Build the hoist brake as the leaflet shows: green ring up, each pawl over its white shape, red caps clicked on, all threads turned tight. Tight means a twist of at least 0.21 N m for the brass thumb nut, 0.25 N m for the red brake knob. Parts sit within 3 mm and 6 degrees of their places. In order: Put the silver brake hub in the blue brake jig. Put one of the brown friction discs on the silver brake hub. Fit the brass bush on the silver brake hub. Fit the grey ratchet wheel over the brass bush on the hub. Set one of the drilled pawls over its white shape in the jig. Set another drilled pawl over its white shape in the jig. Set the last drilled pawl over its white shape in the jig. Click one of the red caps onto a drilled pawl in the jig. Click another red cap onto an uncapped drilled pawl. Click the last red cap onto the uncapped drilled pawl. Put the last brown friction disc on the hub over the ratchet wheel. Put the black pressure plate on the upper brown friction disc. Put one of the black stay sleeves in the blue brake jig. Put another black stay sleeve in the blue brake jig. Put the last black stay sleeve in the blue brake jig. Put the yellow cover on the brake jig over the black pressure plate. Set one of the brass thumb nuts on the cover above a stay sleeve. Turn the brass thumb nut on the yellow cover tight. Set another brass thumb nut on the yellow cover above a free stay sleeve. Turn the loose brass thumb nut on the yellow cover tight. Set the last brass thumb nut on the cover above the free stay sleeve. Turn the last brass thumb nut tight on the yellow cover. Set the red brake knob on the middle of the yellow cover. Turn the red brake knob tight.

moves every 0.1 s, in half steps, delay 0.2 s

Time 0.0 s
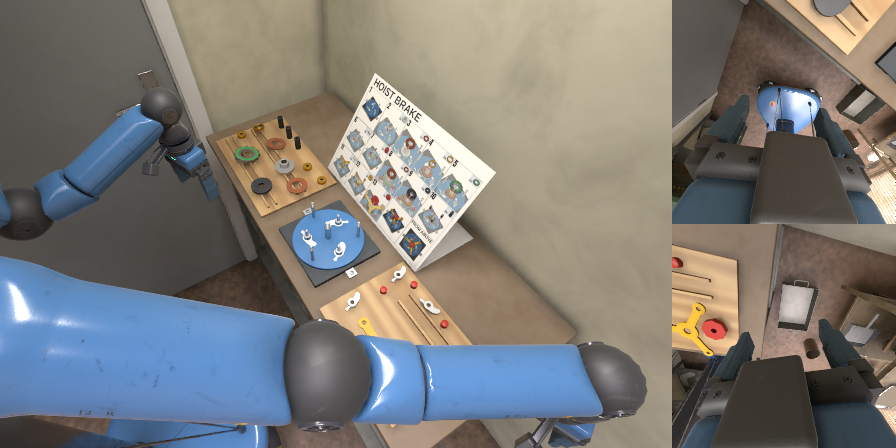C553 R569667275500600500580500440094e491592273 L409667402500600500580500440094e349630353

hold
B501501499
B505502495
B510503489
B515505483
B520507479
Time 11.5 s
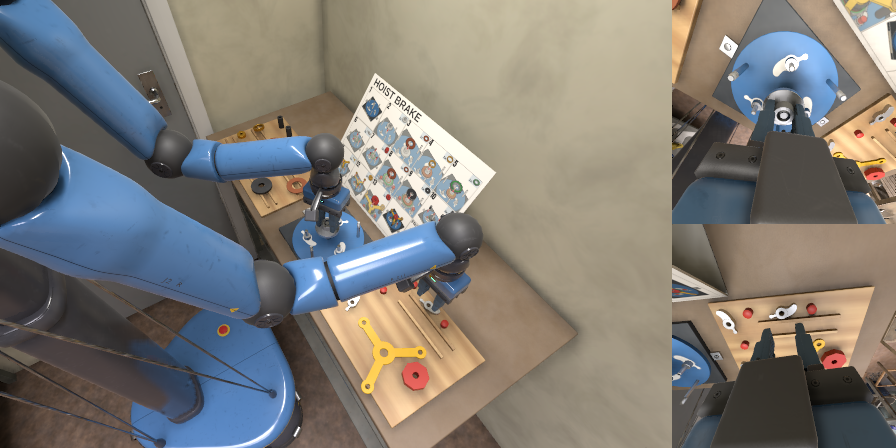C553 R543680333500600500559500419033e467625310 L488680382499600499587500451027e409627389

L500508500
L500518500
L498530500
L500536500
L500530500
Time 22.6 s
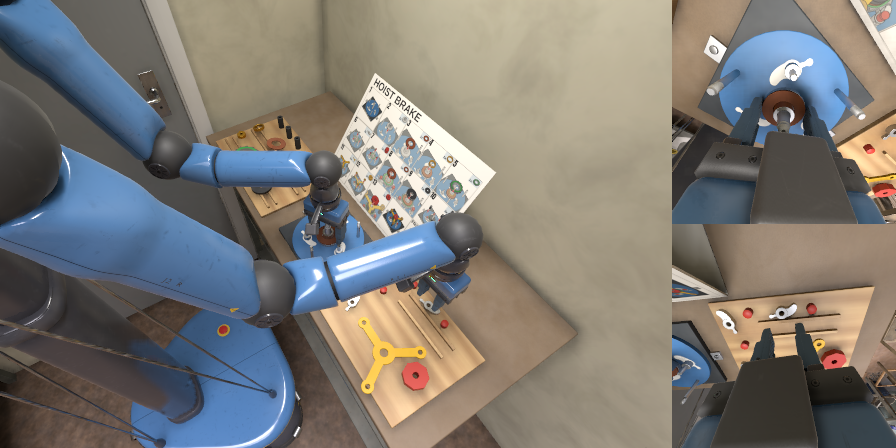C553 R543680333500600500559500419033e467625310 L488690382501600501588500452068e408627388

hold
hold
L498478500
L498454500
L496430506
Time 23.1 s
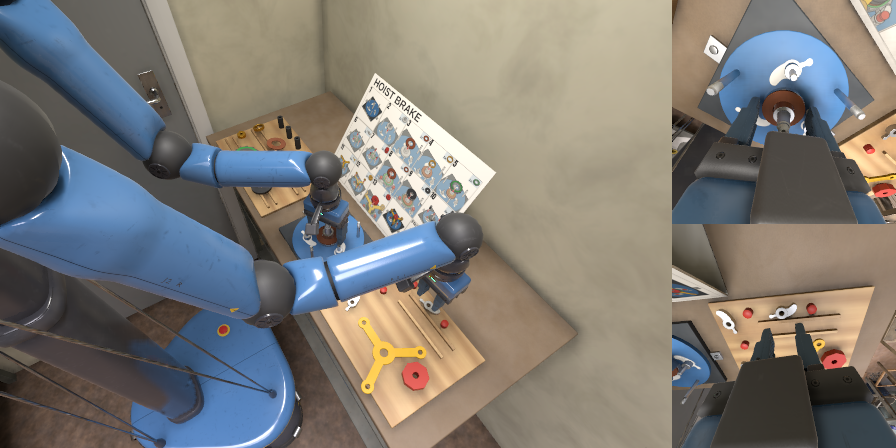C553 R543680333500600500559500419033e467625310 L488690382501600501588500452067e408627388

L489420517500502500500
L476448539498504500500
L464482564498506500500
L453498589496510498500
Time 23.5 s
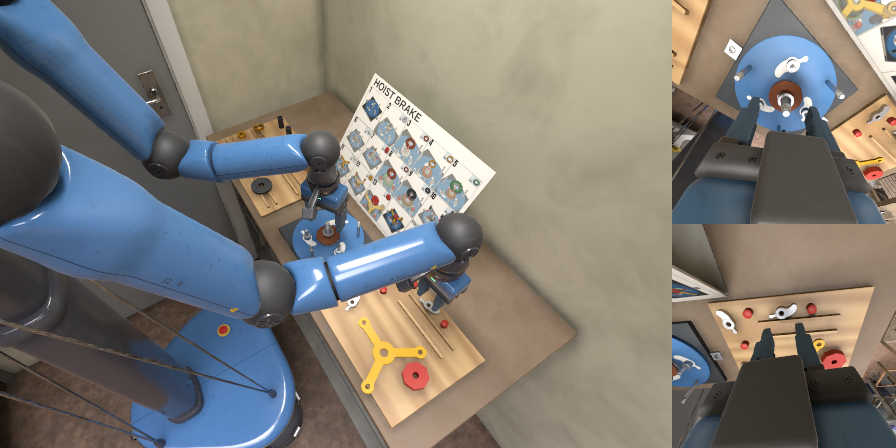C553 R543680333500600500559500419033e467625310 L487676383501600501587499451067e407627389

L444500603496512496500
L440500610496514496500
L440500610496516496500
L442500608496516496500
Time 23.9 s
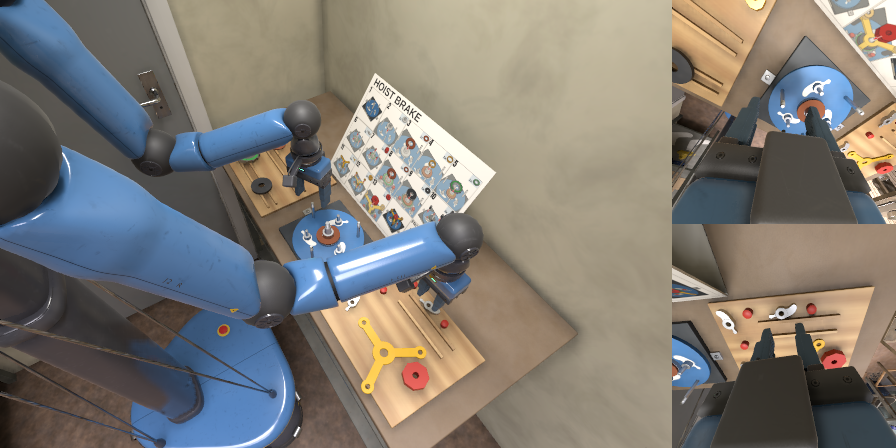C553 R543680333500600500559500419033e467625310 L477674402503600498584496445067e398631394

L442500608496516496500
L442500610496516494500
L440502610496516494500
L440500610498516494500
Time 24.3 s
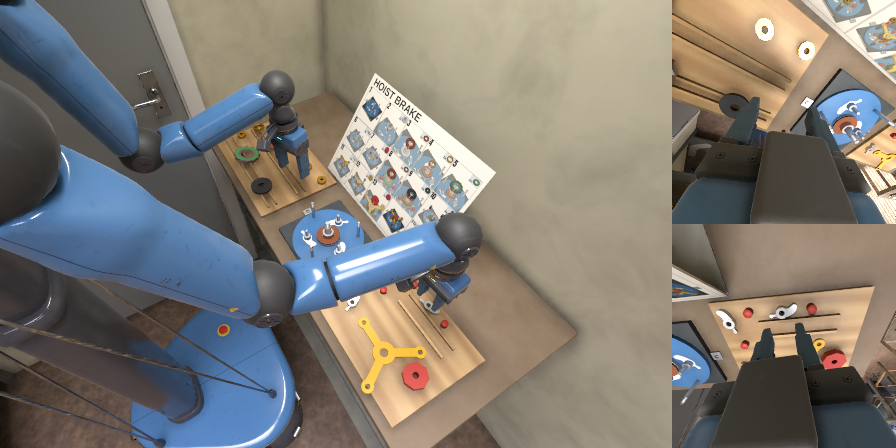C553 R543680333500600500559500419033e467625310 L464673426506600493576491436067e389632398

L442500612498516494500
L442500610498516494500
L442500610496516494500
L442500612498516494500
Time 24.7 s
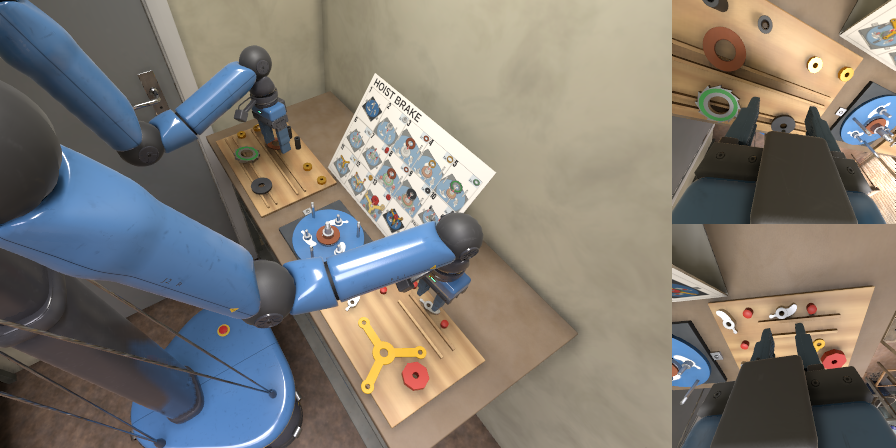C553 R543680333500600500559500419033e467625310 L451673450510599488567484427067e387632404

L442500612498514494500
L444500605498512496500
L448500597500512496500
L458506579500508498500
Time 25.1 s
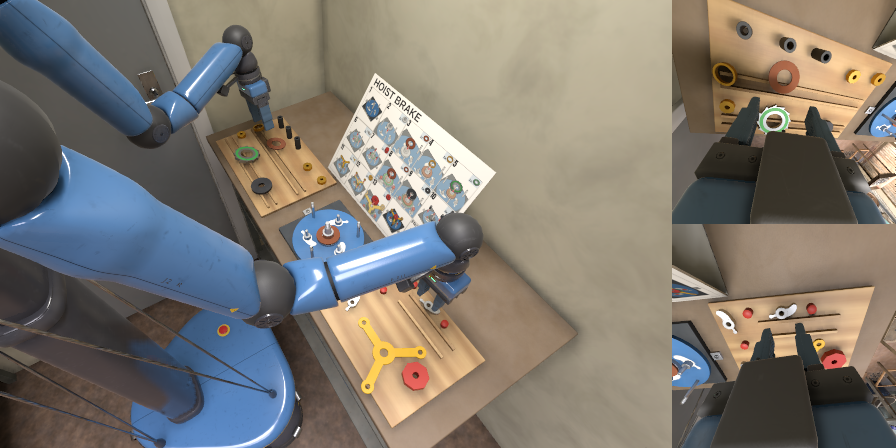C553 R543680333500600500559500419033e467625310 L438674474514598483557478421067e389629417

L471514556500506498500
L486522531
L495524512
L498516504
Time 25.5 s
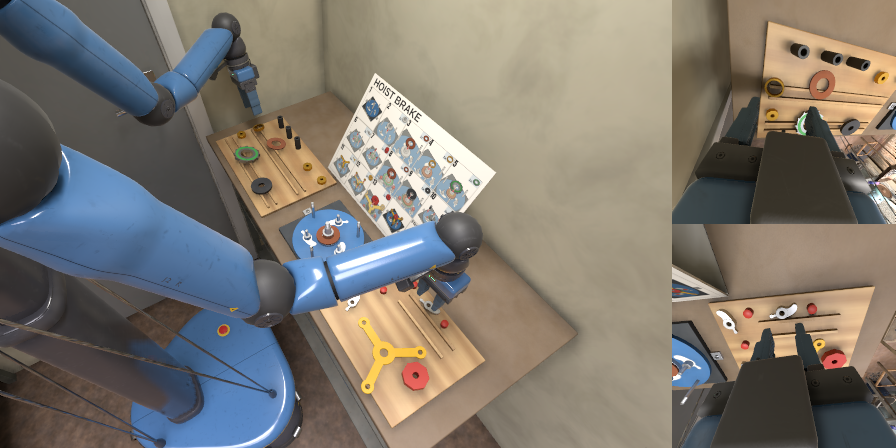C553 R543680333500600500559500419033e467625310 L428675491515597481551476417067e389624429

L498504500500500500500
hold
L500500500
hold
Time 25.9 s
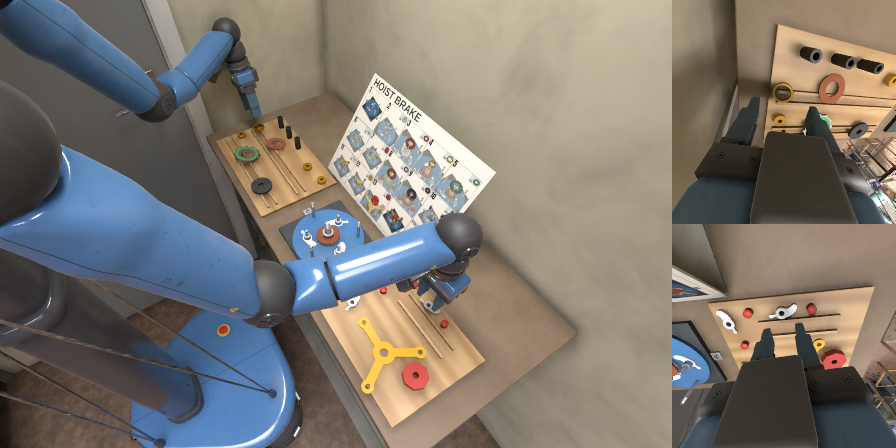C553 R543680333500600500559500419033e467625310 L427679493515597481550476417067e389624430

hold
hold
L504514496500500502481
L508532494
L508548494498500502500
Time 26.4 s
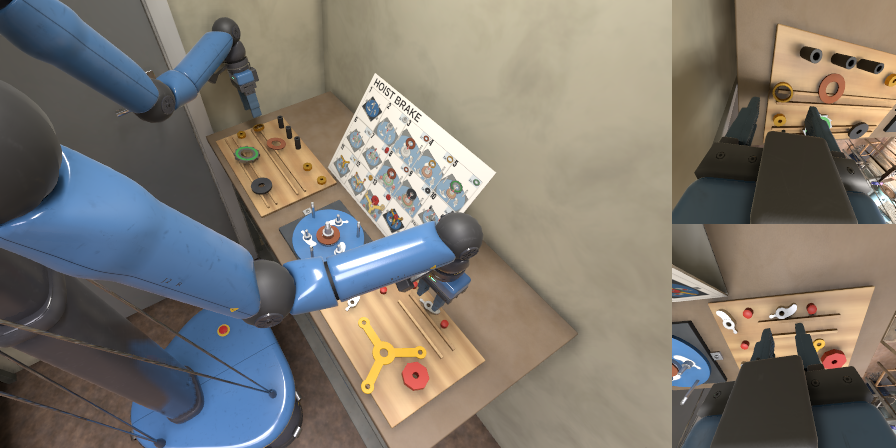C553 R543680333500600500559500419033e467625310 L427679493515597481550476417067e389624430

L506554494
L504544494
L502528496
L502512498
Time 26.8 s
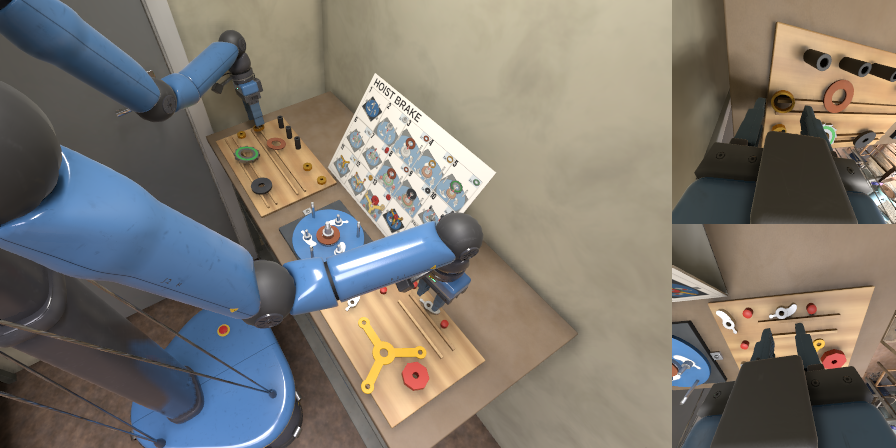C553 R543680333500600500559500419033e467625310 L429689492514597480551476417048e390624430

hold
hold
L498500500
hold
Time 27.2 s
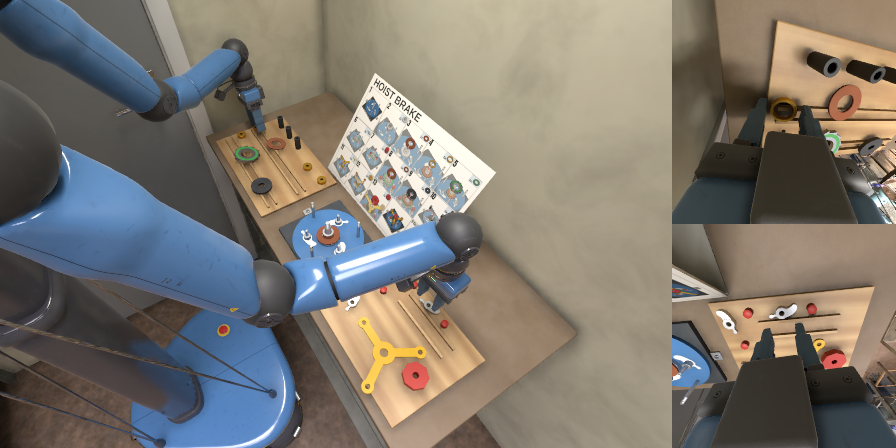C553 R543680333500600500559500419033e467625310 L430692491514597480551476417048e390624430

hold
L500500500500500500480
hold
hold
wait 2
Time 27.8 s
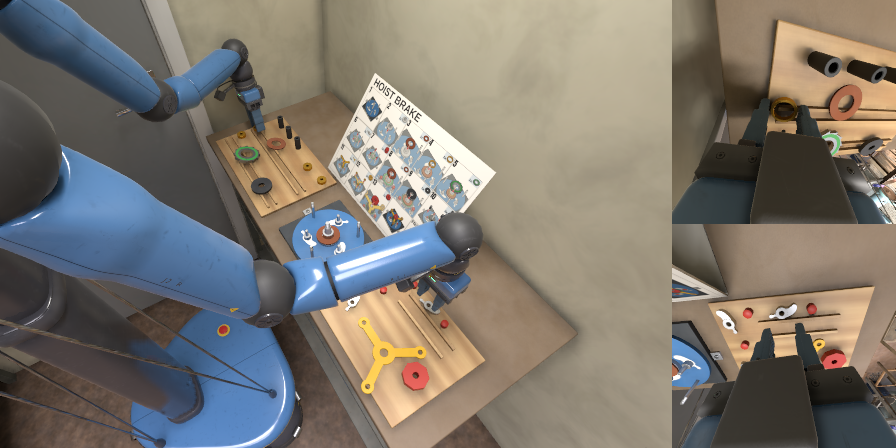C553 R543680333500600500559500419033e467625310 L429693491514597480551476417036e390624430

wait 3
L500478500
L500454500
L502426494500498502500
L507408484500496504500
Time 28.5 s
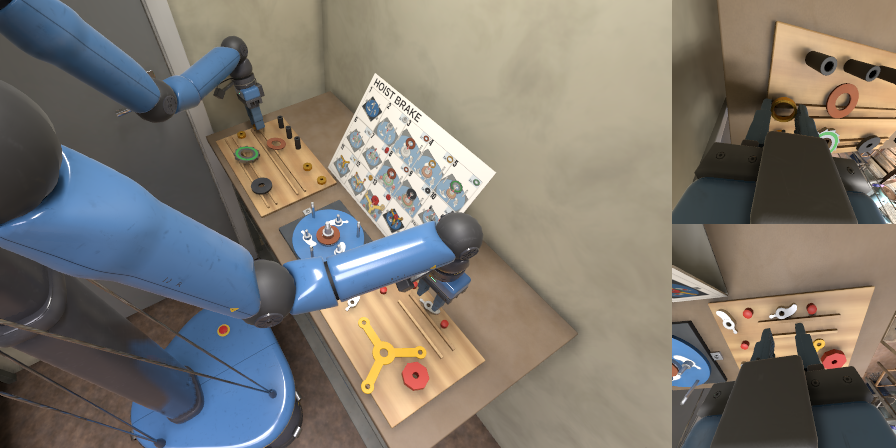C553 R543680333500600500559500419033e467625310 L430689491514597480551476417036e390624430

L518426463500492504500
L531460440502490504500
L543486417502490506500
L554496401502488506500
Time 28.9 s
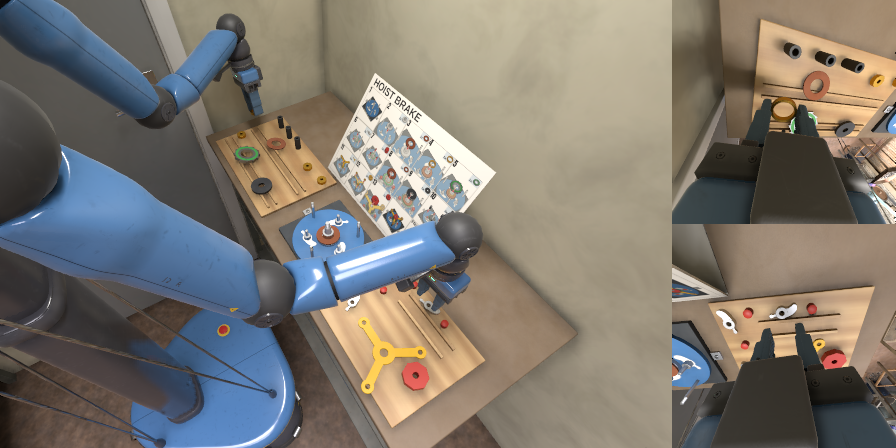C553 R543680333500600500559500419033e467625310 L432673486512598482555478419036e390625426

L556500395502486504500
L556500393502486504500
L556500393502486506500
L556500393504486506500
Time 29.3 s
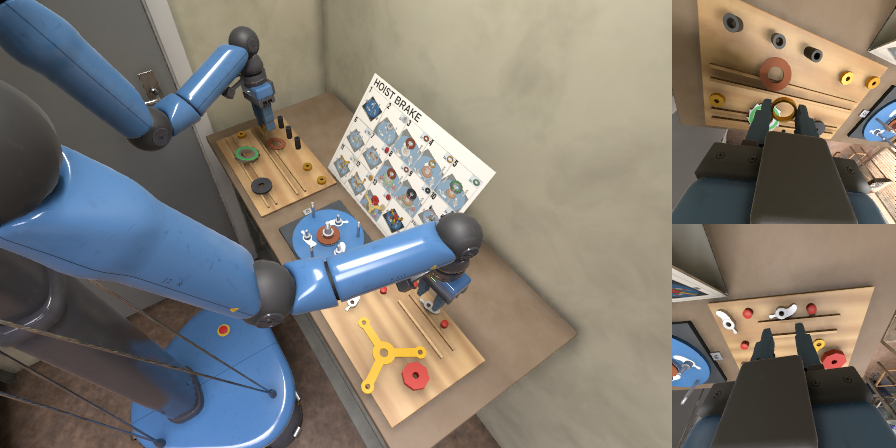C553 R543680333500600500559500419033e467625310 L444672464510599486564483425036e389630413

L558500392504484504500
L558500394504484504500
L558500394504484504500
L556502393502484506500
